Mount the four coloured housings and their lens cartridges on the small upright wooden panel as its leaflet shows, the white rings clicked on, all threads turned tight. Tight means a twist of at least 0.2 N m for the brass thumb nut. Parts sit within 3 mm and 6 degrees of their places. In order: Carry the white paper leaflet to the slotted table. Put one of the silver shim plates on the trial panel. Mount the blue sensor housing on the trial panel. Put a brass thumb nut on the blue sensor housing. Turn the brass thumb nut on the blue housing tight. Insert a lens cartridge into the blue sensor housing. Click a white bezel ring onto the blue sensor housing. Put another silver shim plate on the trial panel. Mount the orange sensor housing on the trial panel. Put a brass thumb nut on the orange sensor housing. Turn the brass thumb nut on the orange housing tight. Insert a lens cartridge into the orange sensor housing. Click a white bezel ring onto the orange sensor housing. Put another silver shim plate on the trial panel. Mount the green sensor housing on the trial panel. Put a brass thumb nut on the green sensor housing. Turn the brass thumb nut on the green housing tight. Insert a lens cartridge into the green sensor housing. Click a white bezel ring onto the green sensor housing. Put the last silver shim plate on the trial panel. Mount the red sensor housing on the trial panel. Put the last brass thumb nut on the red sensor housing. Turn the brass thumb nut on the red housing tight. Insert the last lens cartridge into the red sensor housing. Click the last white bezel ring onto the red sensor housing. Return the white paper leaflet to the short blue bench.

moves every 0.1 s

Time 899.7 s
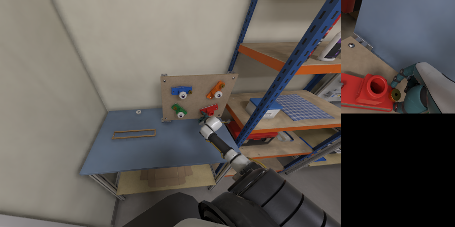C542 R561644414491500600504600500011t501528626i529564626m507545575r491541566l479539559e577611289 E470542

Rt497508499i502493499
Rt504508500i497492499
Rt507508499i495492498
Rt507505500i496495499
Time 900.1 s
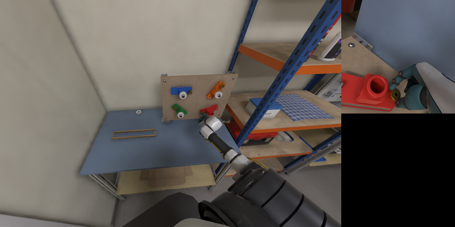C542 R561644414491500600504600500001t501535625i528557625m507545575r491541566l479539559e577611289 E470542

Rt507504500i496496499
Rt508503500i496497499
Rt508503499i495497498
Rt509503499i494497498
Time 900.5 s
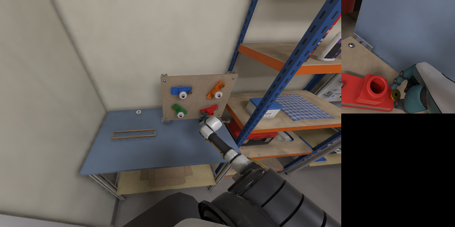C542 R562644414491501600504600500006t504532625i525560626m507545575r491541566l479539559e577611289 E470542

Rt510504499i494497498
Rt510505498i494496498
Rt510506498i495495498
hold
